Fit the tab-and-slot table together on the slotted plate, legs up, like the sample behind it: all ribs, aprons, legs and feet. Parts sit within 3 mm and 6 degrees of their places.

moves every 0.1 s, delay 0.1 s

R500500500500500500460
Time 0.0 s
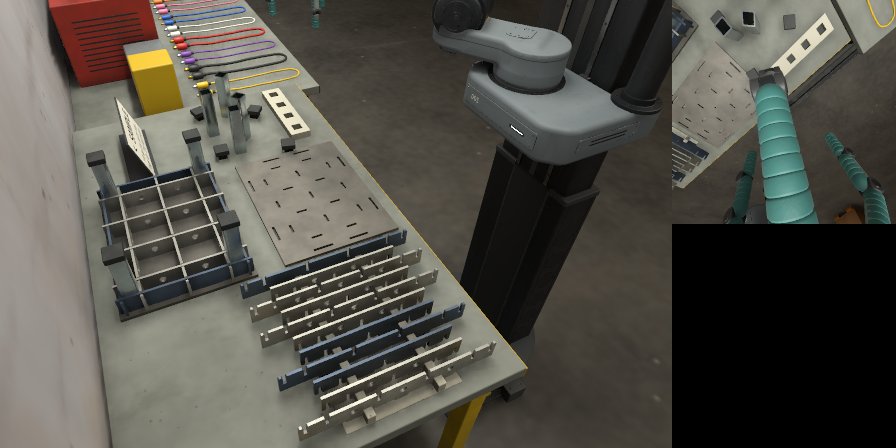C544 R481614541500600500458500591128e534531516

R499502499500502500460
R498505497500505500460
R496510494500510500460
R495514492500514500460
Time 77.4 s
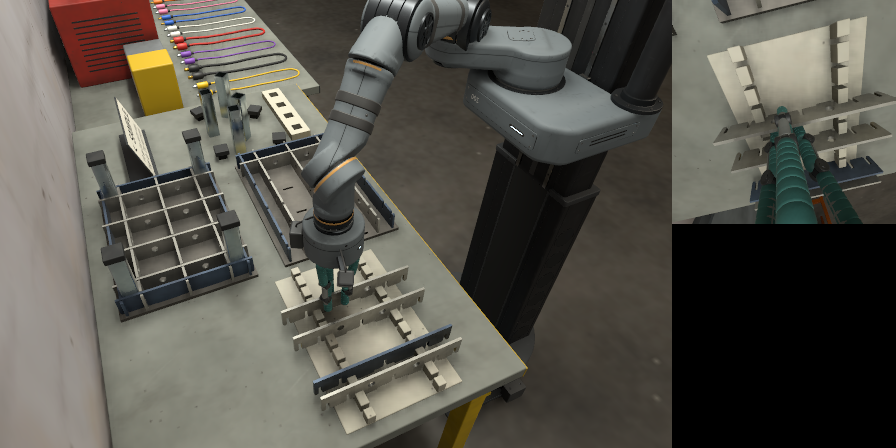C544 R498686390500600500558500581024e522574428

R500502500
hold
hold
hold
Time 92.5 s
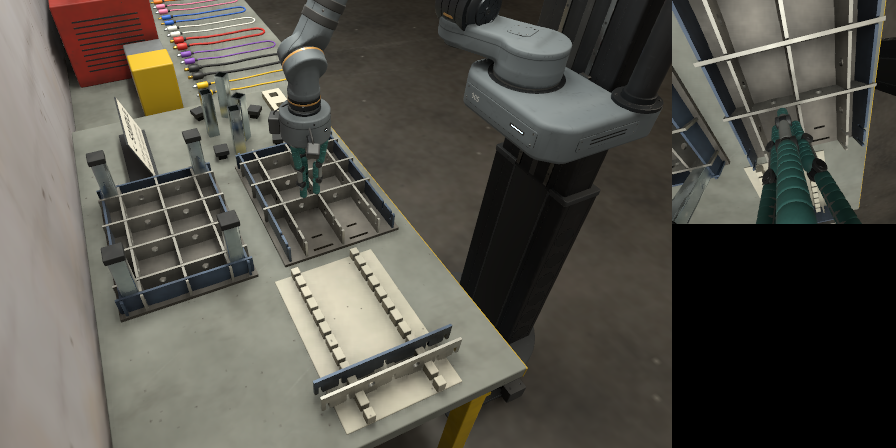C544 R485674455500600500558500581019e516555476

R515499450
R516500449
R516500449
R515500449e509510468
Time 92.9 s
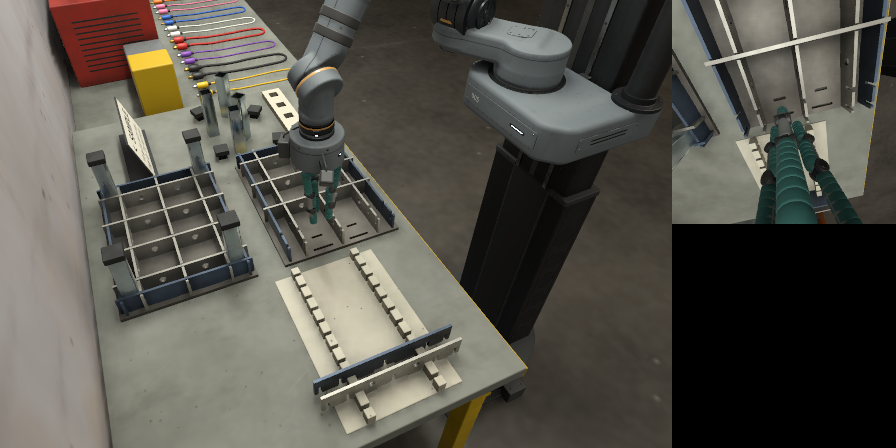C544 R492674433500600500558500581024e520555462

R515500449
R516500449
R516500448
R515501449
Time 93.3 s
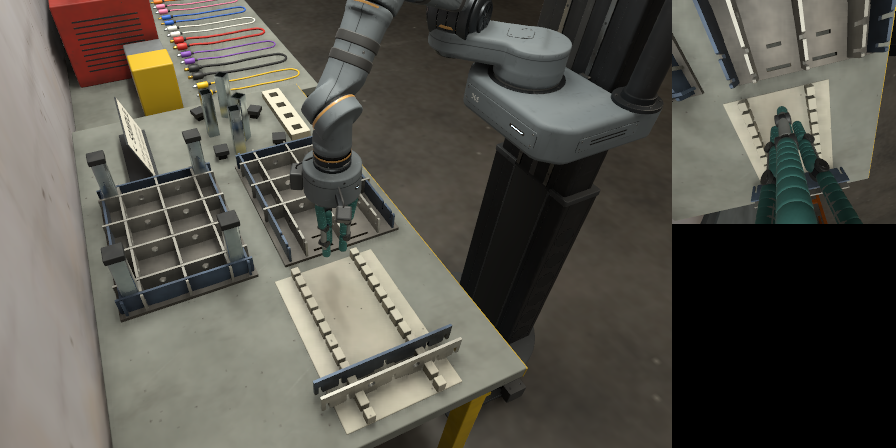C544 R499674410500600500558500581024e524559446

R515500449
R515500450
R516500449
R516500449
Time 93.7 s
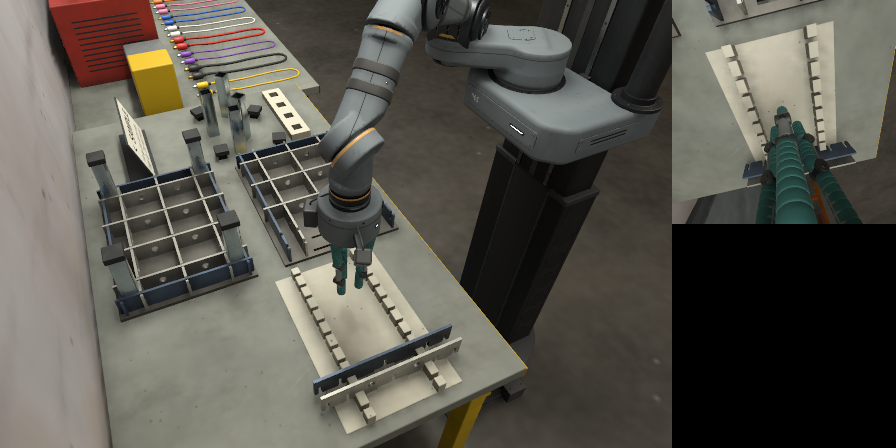C544 R505674388500600500558500581024e527564430

R515500449
R515500449
R515501450
R514502453
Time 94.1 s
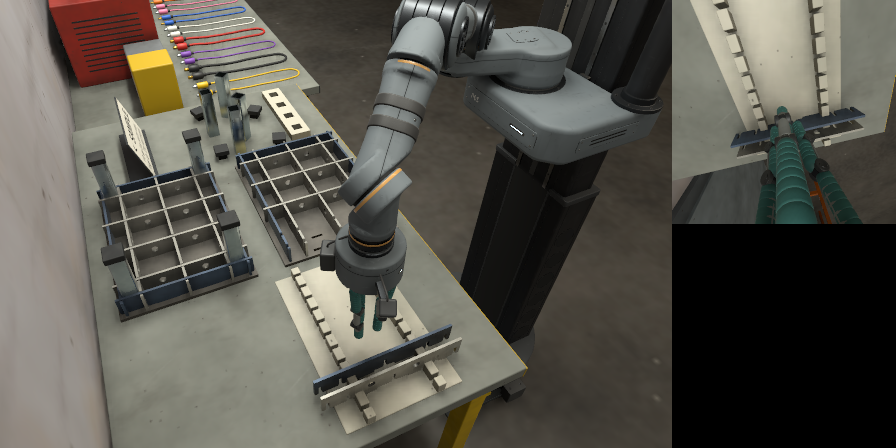C544 R512674365500600501558499581024e532570414

R512503460
R508506473
R504508486
R501505495499500500500
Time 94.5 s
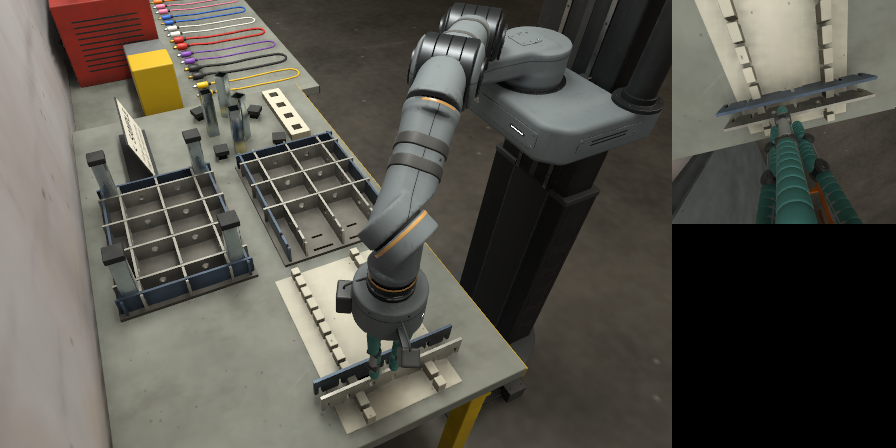C544 R517676350500600501558499581024e536578400

hold
R499500500
hold
R500502500
